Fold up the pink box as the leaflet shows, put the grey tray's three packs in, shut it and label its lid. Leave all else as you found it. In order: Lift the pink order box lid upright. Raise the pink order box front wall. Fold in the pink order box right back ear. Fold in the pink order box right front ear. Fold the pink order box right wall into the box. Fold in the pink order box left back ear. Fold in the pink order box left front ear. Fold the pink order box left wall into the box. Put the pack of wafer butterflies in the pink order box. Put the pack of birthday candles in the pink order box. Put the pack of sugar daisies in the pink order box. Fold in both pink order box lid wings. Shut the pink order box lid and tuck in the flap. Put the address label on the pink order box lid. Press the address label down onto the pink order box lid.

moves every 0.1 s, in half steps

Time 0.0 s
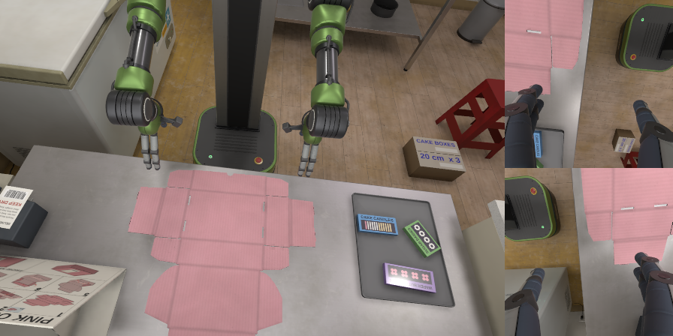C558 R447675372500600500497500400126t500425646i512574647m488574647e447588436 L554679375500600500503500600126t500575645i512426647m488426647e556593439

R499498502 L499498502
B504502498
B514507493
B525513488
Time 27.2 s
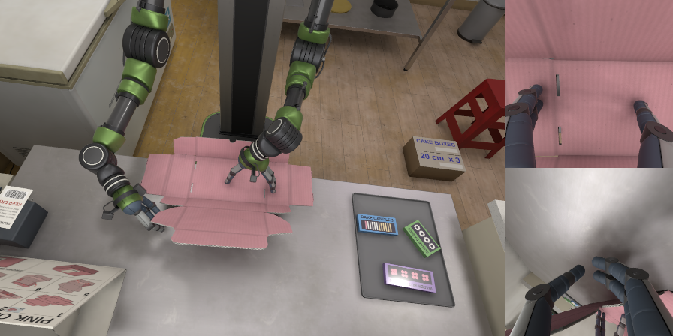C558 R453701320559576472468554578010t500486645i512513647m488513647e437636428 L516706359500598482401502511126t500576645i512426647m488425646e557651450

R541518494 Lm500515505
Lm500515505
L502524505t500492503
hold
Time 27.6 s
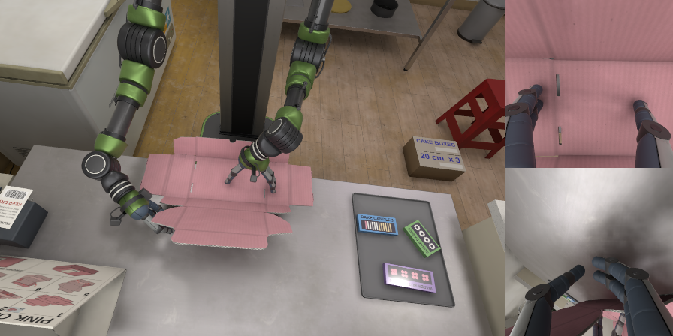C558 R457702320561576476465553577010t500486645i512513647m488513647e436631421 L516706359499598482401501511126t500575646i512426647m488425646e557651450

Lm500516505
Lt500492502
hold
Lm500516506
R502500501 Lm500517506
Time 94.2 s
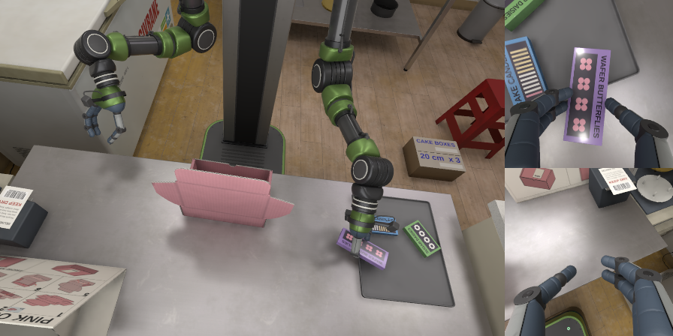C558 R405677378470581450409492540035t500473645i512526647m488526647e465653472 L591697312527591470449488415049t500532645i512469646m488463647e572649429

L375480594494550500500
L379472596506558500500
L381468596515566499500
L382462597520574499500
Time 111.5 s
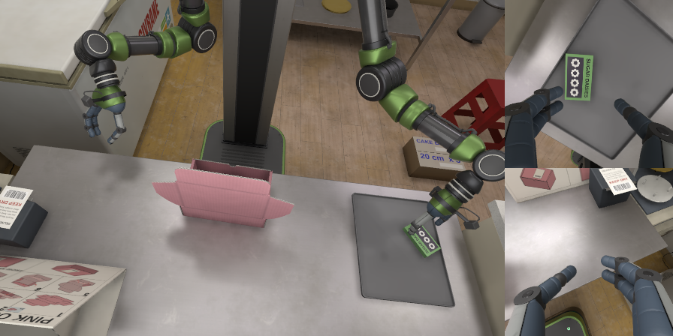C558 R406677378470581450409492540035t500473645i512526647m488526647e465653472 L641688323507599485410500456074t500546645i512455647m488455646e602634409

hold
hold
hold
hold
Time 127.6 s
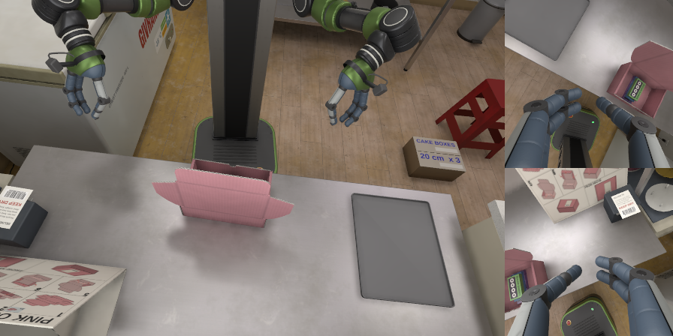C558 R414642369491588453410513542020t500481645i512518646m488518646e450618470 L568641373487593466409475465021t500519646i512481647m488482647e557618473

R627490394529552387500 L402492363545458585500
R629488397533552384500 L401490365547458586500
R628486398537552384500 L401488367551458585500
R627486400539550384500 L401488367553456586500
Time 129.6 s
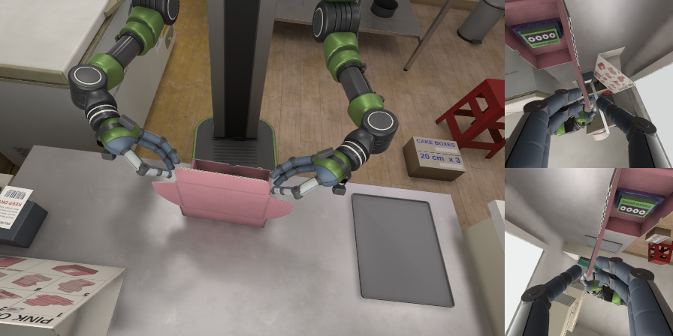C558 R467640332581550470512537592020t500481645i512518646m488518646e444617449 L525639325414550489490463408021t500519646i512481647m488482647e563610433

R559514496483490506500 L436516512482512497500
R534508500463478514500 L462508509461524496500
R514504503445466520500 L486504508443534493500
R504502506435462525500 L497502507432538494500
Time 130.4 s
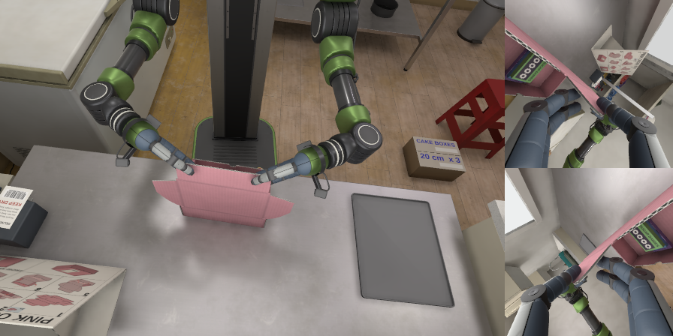C558 R475643335578552464474579556021t500480646i512519647m488518646e444616449 L517643329416552484461422452022t500520646i512481647m488482647e562610431

R505526543403470547500 L506526541394532480500
R506534536407470548500 L506534536395530478500t500498499i500502499
R505542527411474550500t500503499i500498500 L505542527400526475500t500497499i500503499
R503546520418478548500t500504499 L503544520408522476500t500496499
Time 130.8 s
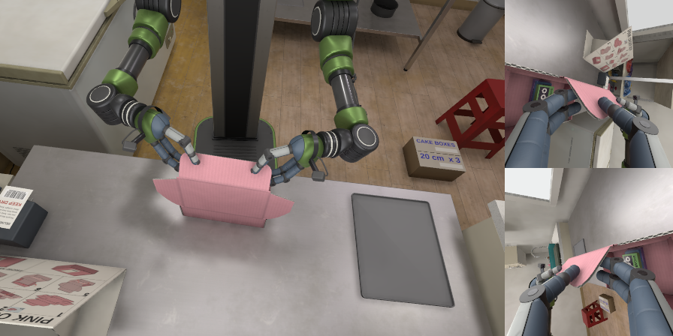C558 R476647340572548450448585507023t500478646i512519647m488518646e444617452 L518647335418549469447415506024t500522646i512481647m488482647e563610433

R501536513440484535500i500498500 L501534513434516482500
R501518509470492518500t500505499 L502518507466508489500t500495499i500502499
R500494500513502494500i500498499 L501492498514498503500t500495499
R499474491552512470500t500505499 L499472491558486515500t500495499
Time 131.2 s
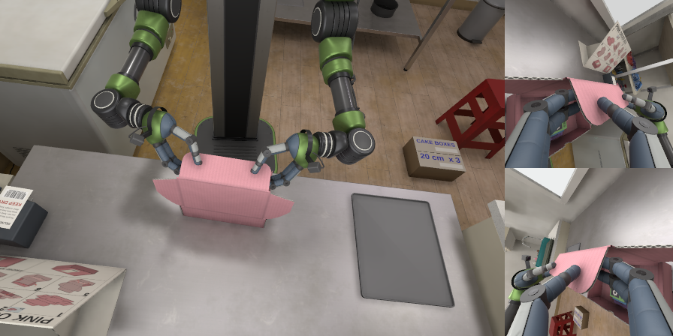C558 R476651342569545443438577486021t500480646i512518647m488518646e444617452 L519651336420546462443423529022t500521646i512482646m488482647e563611433

R499466485580526453500 L497464486589474525500t500495499i500502500
R498466482591538445500 L496466483602462530500
R499470485597546440500 L497470486608454532500
R496472488592548443500 L500472487603452532500
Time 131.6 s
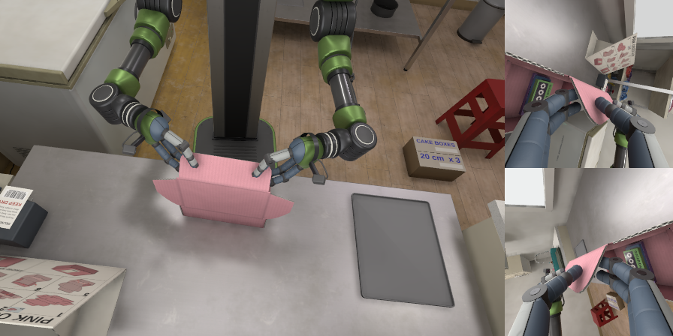C558 R476647339573551453460586532018t500483645i512518646m488518646e445617454 L518647334418551472454414479018t500517645i512482647m488482647e562612436

R474474501568536455500 L524472494578464525500
R448476513t500498500i500501500 L552474498t500501500i500499500
R426478519 L575478500t500503500
R419482523502502501500t500494500i500505500m500504500 L584484499503498499500t500506501i500496500m500497500
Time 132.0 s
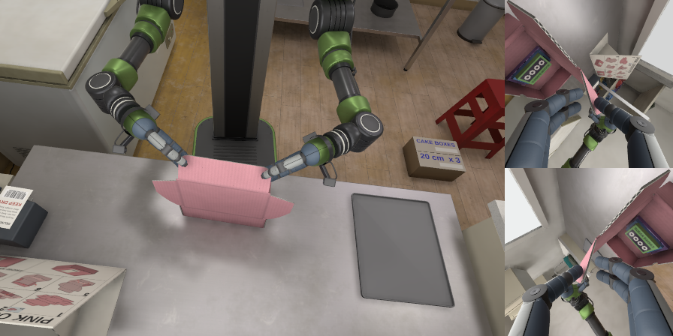C558 R470643340575550457483578561018t500482645i512518646m488518646e445618458 L524643333417550477469422445018t500517645i512483646m488482647e563613440

R430496515482490530500t500487500i500512500m500512500 L572500491477516476500t500513500i500488500m500489500
R447512506462476561500t500486500i500514500m500514500 L555516480453534455500t500514500i500486500m500486500
R456524496448462583500 L540528474434554437500t500511500m500489500
R462530492440454593500 L533530476427566432500
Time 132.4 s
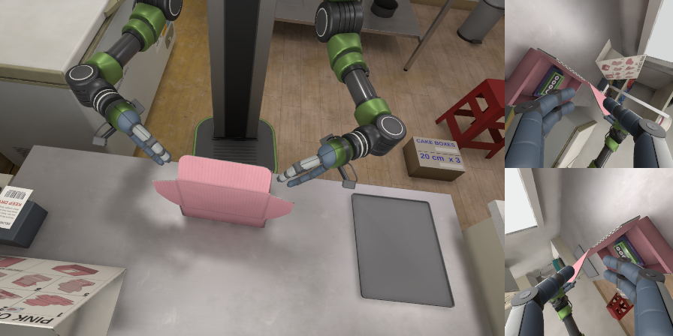C558 R460644341566560455460579547044t500469645i512530646m488530647e444617456 L534645331424560477449422465043t500531645i512471647m488470647e566610433

R463532490439446595500m500502500 L531526486427576432500
R469534491441438593500 L530522494430584435500
R479532488449430592500 L522524493433586434500
R489530485457424593500 L513530483434586432500
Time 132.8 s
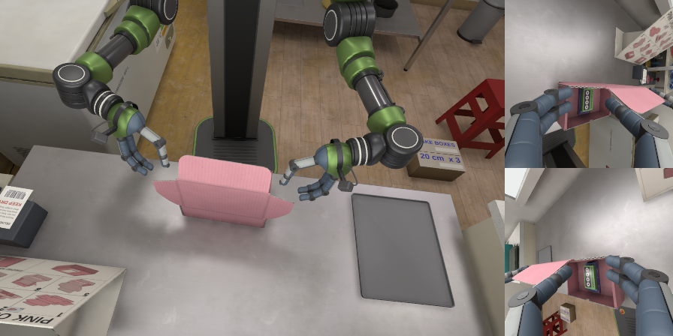C558 R455650339547573451417556504048t500467645i512532646m488532647e442616449 L539650328440577479420444520047t500533645i512468647m488468647e568603421

R492528482459418587500 L504534478426580434500
R492528482461416581500 L498536476422576441500
R496526482467422566500 L494530481426566457500
R502522484472436552500 L490520486438554471500
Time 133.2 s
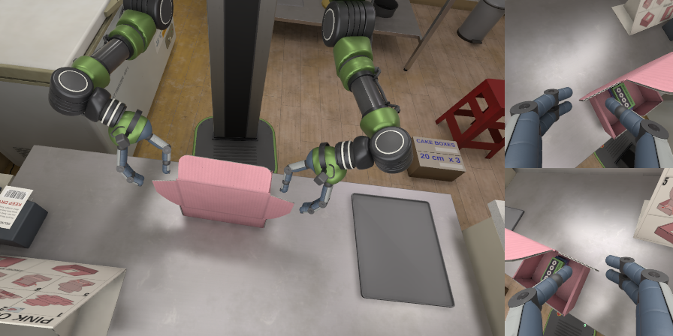C558 R453655335533580450410512458048t500467645i512532646m488532647e440614440 L539656324457584468426487566047t500533645i512468647m488468647e565601416

R504514489482458532500 L492510493459536485500
L494504498
hold
R500500500499496502500
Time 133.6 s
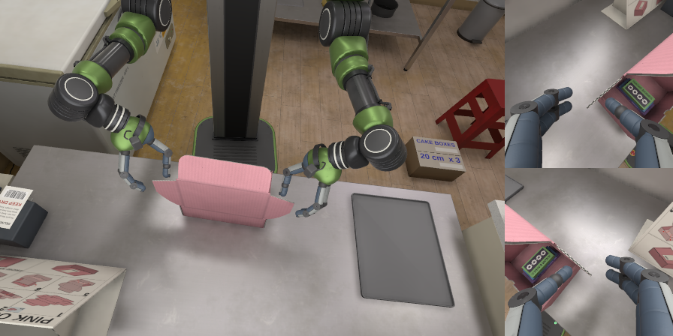C558 R454657334532581450419496442048t500467645i512532646m488532647e441613436 L538657323457581460437505578047t500533645i512468647m488468647e564602417

L499498502500502500500
hold
hold
hold
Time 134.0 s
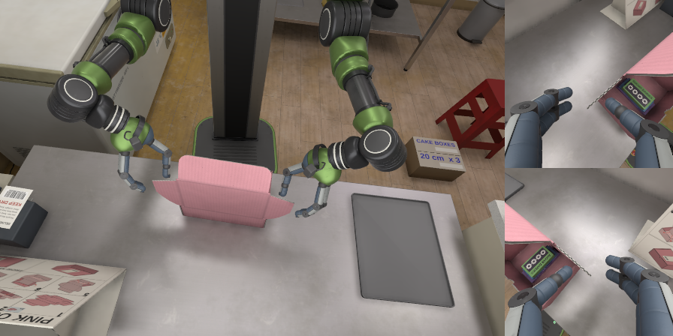C558 R453657334532581450419496441048t500467645i512532646m488532647e440613436 L538657323456581460438505578047t500533645i512468647m488468647e564601417

R517510500498500499500 L487512506498500499500
R530524499497500501500 L473526509
R544538497496498500500 L461538513496500500500
R547542494500502500500t500502500i500497500m500497500 L459542512500496500500m500501500
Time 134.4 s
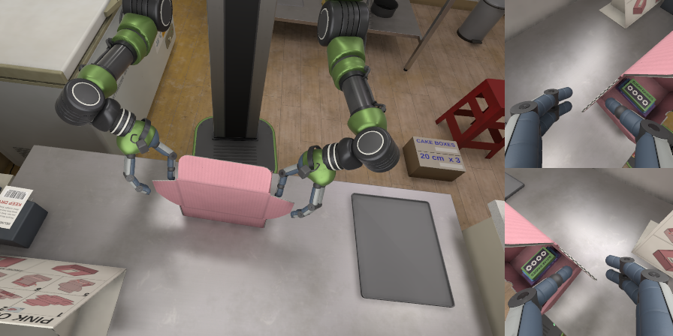C558 R457660333532580450419495441048t500467645i512532646m488532647e441613436 L535660323456580460438506578047t500533645i512468647m488468647e563602418

R538540491521526495500t500505500i500496500m500496500 L466540506522472500500t500495499i500504499m500504499
R526536488540554489500t500503500i500497500m500497500 L475536499543440499500t500497500i500503500m500504500
R515526499535582485500t500504500i500497500m500497500 L485526505539412504500t500495499i500504499m500504499
R512516513516596485500t500510497i500492498m500491498 L493516519520394510500t500489497i500508498m500509498
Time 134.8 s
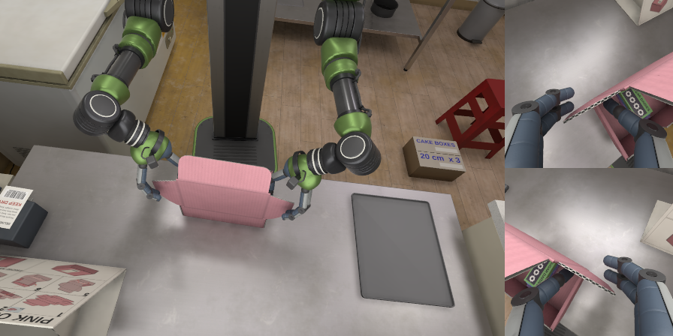C558 R461666331527585454411503454041t500471645i512529646m488529647e443613435 L531666324463585463426497567042t500530645i512471646m488471646e560603419

R513512528504608491500t500501500i500496500m500495500 L494510534507384509500t500496500i500504500m500505500
R516506536500614496500t500498501i500496501m500495500 L491506541500382506500t500497501i500503501
R519508535492608505500i500498501m500501500 L488506543488390498500t500504502i500502502m500498501
R520510531480596518500i500496501 L486510537474404488500i500503501
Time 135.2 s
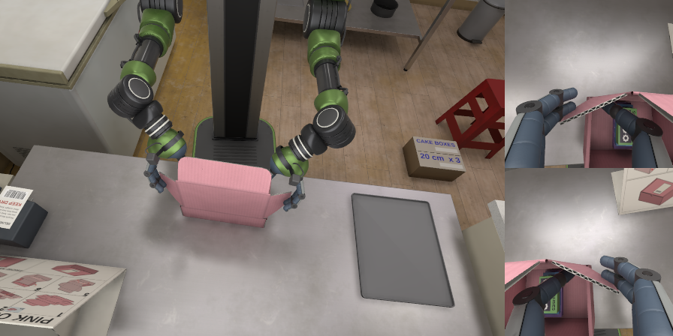C558 R463668336499587451402508516035t500472645i512524647m488525647e447617452 L530668328491587451400493506033t500525645i512476646m488474647e557613440

R522508526473578526500i500495500m500502500 L485510533467422481500i500504500
R523506524472554524500i500495500 L484506530468444484500i500505500
R525502524477532515500i500495500 L484502532474468488500i500505500
R528500523486512510500i500495500 L482500532483488494500i500505500
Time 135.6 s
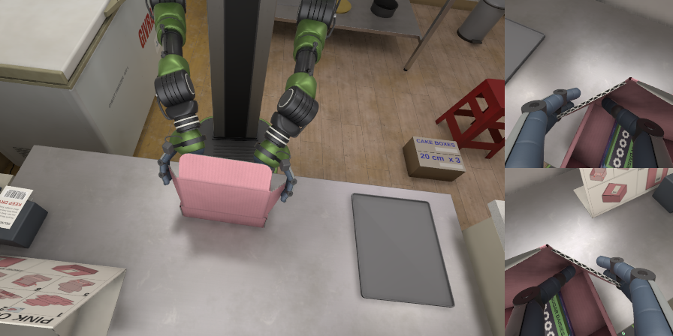C558 R465670339470578446413500549034t500472645i512519647m488528647e448618462 L529670332517579441404500472034t500527646i512480647m488471647e554617455

R528498521492498505500i500495500 L481500529489502494500i500505500
R527498519496486505500t500499500i500495500m500499500 L480498525493512495500i500505500
R525498514496480505500i500495500 L480500520495520496500i500505500m500502499
R522500508496476505500i500495500 L479500516495524496500i500505500
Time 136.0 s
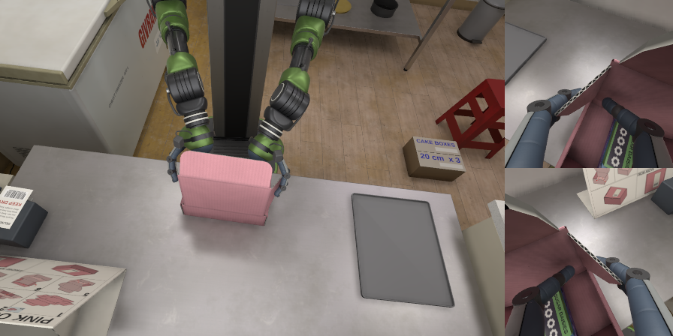C558 R469670342470575442411499545034t500471646i512514647m488530647e448618465 L526670336517575436403501475033t500528646i512486647m488469647e555617459

R519500507494478504500t500506499i500496499m500495499 L483500511494522498500t500496499i500503499m500504499
R513500505t500515496i500488495m500488497 Lt500487496i500510496m500511498
Rt500523492i500481491m500482495 Lt500479492i500518492m500517496
Rt500520492i500480491m500484495 Lt500479492i500520491m500517495
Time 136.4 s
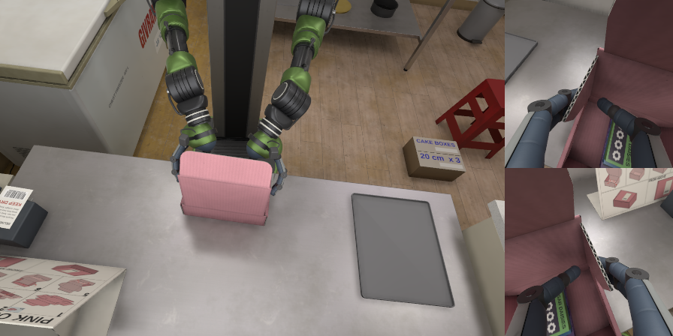C558 R471670343474573437407498537016t500483642i512512646m488520645e447618467 L524670337512574433401501484017t500517642i512487647m488478645e555618460

Rt500515494i500479492m500486496 L497498501t500484494i500520492m500515496
Rt500509497i500483493m500490497 Lt500490497i500517493m500510497
Rt500507498i500482493m500493499 Li500518493
Rt500508498i500481492 Lt500492497i500519492m500506498
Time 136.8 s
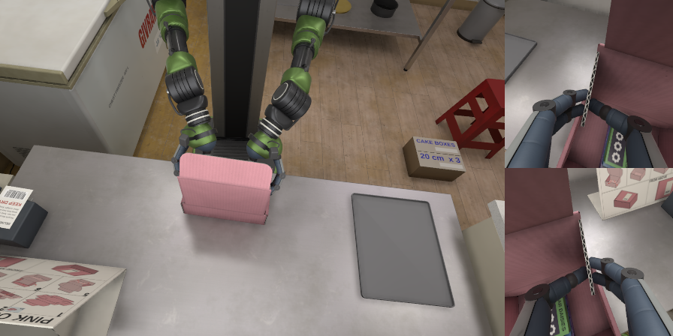C558 R472670342474573437407498537000t500493639i512506645m488509642e447618467 L524670337512574433401501484000t500506639i512493645m488489642e555618460

Rt500509497i500480492m500494499 Li500520492
Rt500510496i500480491m500494498 Lt500491496i500520491m500507498
Rt500511495i500479490m500492497 Lt500490496
R503502503498498499500t500509497i500480491m500494498 L498500506497504501500t500492497i500518491m500505499
R502508511490492498500t500507498i500482492m500496499 L500506513491506501500t500494498i500517492m500503499
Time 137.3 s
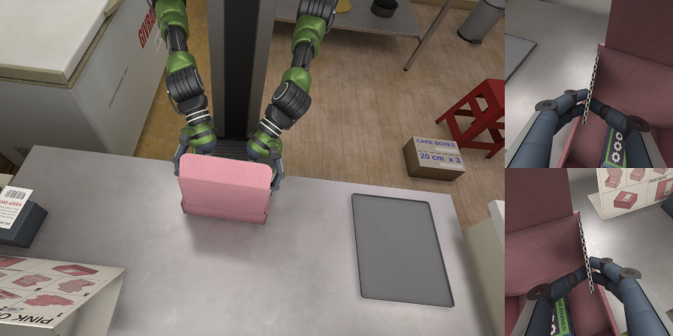C558 R472670343474573436407499536000t500493641i512506647m488509643e447618467 L524670337511573433401501485000t500507640i512493646m488490643e555618460

R505514521481486499500t500505498i500483492m500497499 L500514522483512504500t500496499i500516493m500502500
R503524531471478498500t500505498i500483492m500498499 L503522531476518508500t500496499m500501500
R504530536464474499500t500504498i500484492 L504528536471520510500t500497499i500515493
R502534535462474499500i500484493m500499500 L506532534468522511500i500515493m500501500
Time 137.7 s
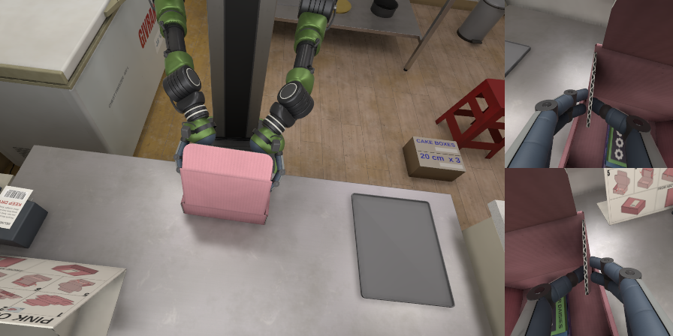C558 R473672347483562424403505525000t500492642i512507647m488508643e445618474 L524672341503564423400496493000t500508641i512493647m488490644e557618466

R500534530462476499500m500500501 L507532528466520511500m500499500
R496534526462476499500t500504499m500499500 L506532524466522511500t500497499i500514494m500501500
R494536521460472500500 L509532521466522511500
R491532518456470498500 L511530517463524512500m500501500
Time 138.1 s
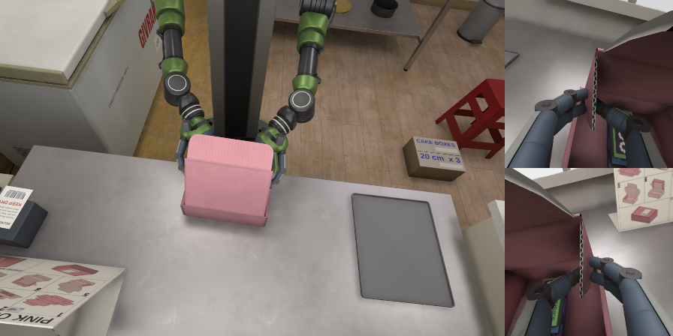C558 R472677351495546411401509511000t500490642i512507647m488508643e445617479 L525676345490550414401490506000t500509642i512492647m488491644e558618471

R492528516449468498500t500505498i500484493 L513528516459526512500
R492526516444466496500 L511526515454528515500m500499500
R493520512448470497500 L508518512456524514500i500513495
R493510508463480497500m500501500 L506510507
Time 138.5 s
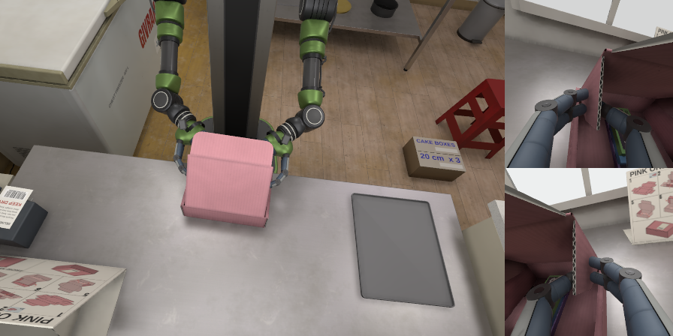C558 R472680353511521403401511491000t500490643i512507647m488508643e447618475 L526680347475529407403486521001t500509642i512492647m488490644e558618467

R497502503479490499500 L503502503483508506500
Lt500494498i500515495m500502500
hold
hold
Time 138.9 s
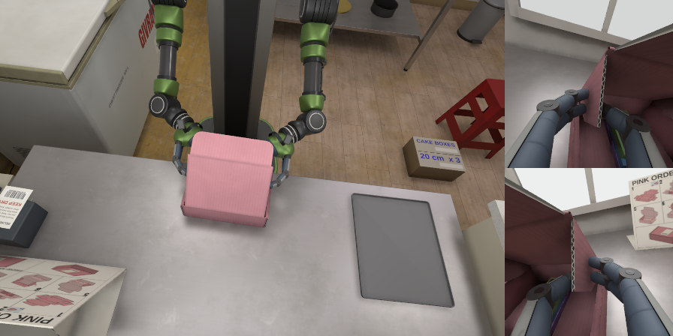C558 R471680353513515402401511488001t500490643i512507647m488509644e448618472 L527680347473524407404485524000t500509643i512493648m488490644e558618464

Lt500494497i500515494
Lt500493497i500515493m500501500
Rt500510495i500481491m500496499 Lt500496499i500508497
Rt500513493i500479489m500494498 Lt500499500i500501500m500500499
Rt500514493i500477489m500493498 Lt500501500i500499500m500499500
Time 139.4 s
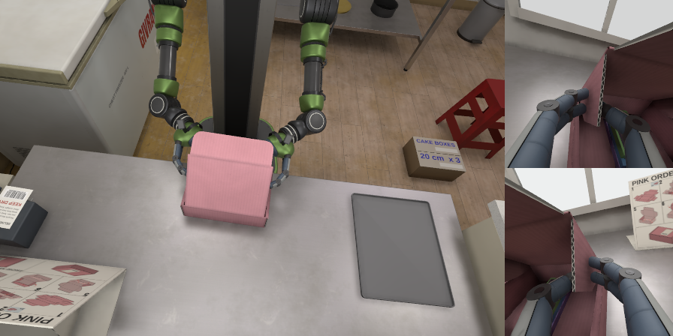C558 R471680353513515402401511488000t500491642i512507647m488508643e448618471 L527680347473523407404485524001t500509643i512492648m488490644e558618464

Rm500494498 Lt500503500i500498500m500497500
Lt500504500i500498499m500497500
Lt500503500i500499499
Rt500514493 Lt500499500m500498500
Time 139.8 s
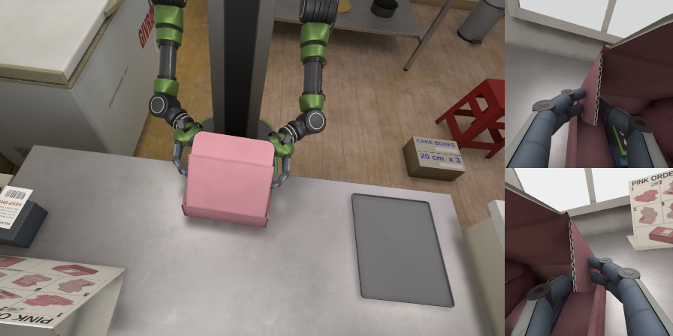C558 R471680353513515402401511488000t500491642i512506648m488508644e448618472 L526680347473524407404485524008t500513643i512488648m488486644e558618464

hold
L500500500t500505501i500492499m500492501
L504500500t500509502i500488498m500489502
L507496509t500509502i500488497m500488502
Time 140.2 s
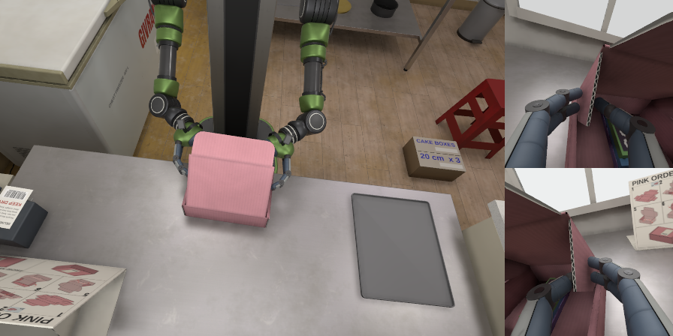C558 R471680353513515402401511488000t500491642i512506647m488508644e448618472 L527680347473524407404485524021t500517644i512480647m488478646e558618464

Ri500478488m500495499 L513492528t500506501i500494498m500493501
R501500503499498504500 L518486549i500499500m500501501
R499500502496498509500 L521484563i500502501m500505500
R499500502494498515500 L516478572488500487500t500511500i500493501m500495500
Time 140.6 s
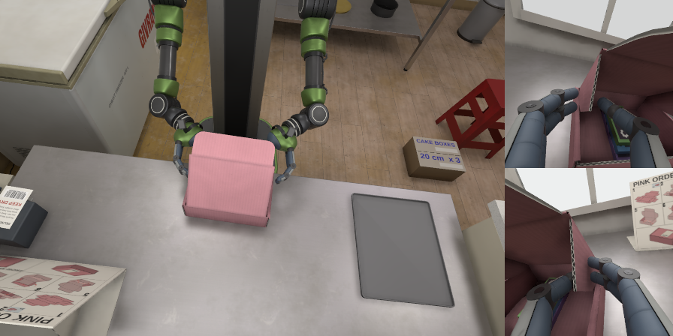C558 R471680353514515402401508488000t500491642i512506647m488508644e448618472 L529678354473524407404486524027t500521645i512477646m488477647e558618471

R499500502496498518500 L503470578463498461500t500512501i500491501m500492500
R501500503496498518500t500515492i500477488m500497499 L489462579438502436500i500491500
L479456580420510423500t500505500
L469454576411524418500
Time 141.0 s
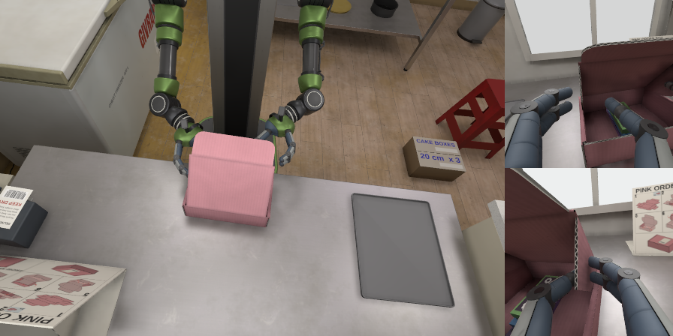C558 R471680353513514402401500487000t500491642i512506648m488507644e448618472 L528672366475503403406524525047t500533646i512468647m488469647e558617484

Ri500476487m500499500 L461456571409536419500
R499500502499498502500 L452458561409546419500
L447458551412556422500
L445458533416562422500
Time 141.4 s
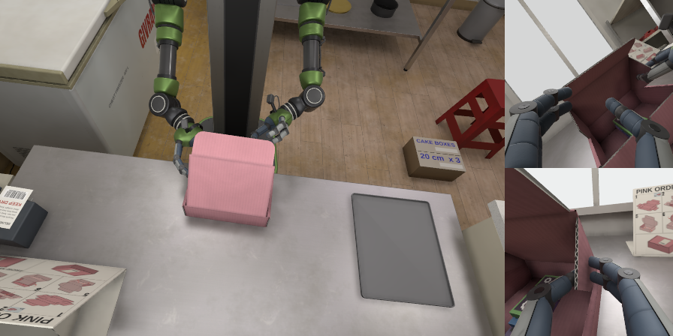C558 R471680353513514402401500487000t500491642i512506648m488507644e448618472 L520665375448476418433571522048t500533645i512468647m488468647e557616488

L445458516421566421500
L448462502426568419500
L449466494434568413500
L453472495438566408500
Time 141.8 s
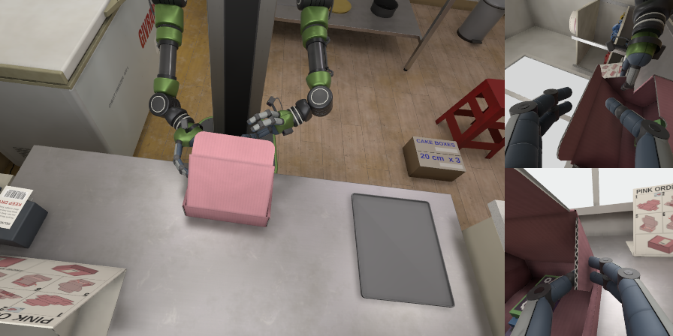C558 R471680353513514402401500487000t500491642i512506648m488507644e448618472 L511659376414482453477597504048t500533645i512468647m488468647e557617481

L452474501440562403500
L456474509441558401500
Ri500475486m500500501 L459468519437554400500
L464460521435548401500
